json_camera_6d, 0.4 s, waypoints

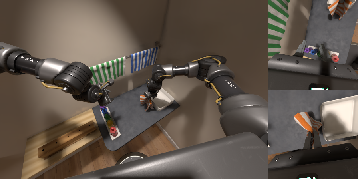R 125 69 741, -3 51 86, 82 -47 31, 6. L -149 38 548, 16 12 98, 49 85 -19, 44. Base. Head -11 49. Camera 772, 0 -66 -75
{"right": {"position": [0.125, 0.069, 0.741], "rotation": [-0.565, -0.718, 0.406, 0.825, -0.473, 0.310], "gripper": 0.006}, "left": {"position": [-0.149, 0.038, 0.548], "rotation": [0.860, -0.505, -0.077, 0.485, 0.854, -0.186], "gripper": 0.044}, "base": [0.000, 0.000, 0.000], "head": [-0.199, 0.851]}

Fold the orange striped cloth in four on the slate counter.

{"right": {"position": [0.162, 0.057, 0.763], "rotation": [-0.562, -0.722, 0.403, 0.827, -0.494, 0.267], "gripper": 0.007}, "left": {"position": [-0.149, 0.038, 0.548], "rotation": [0.860, -0.505, -0.076, 0.485, 0.854, -0.186], "gripper": 0.044}, "base": [0.000, 0.000, 0.000], "head": [-0.199, 0.851]}
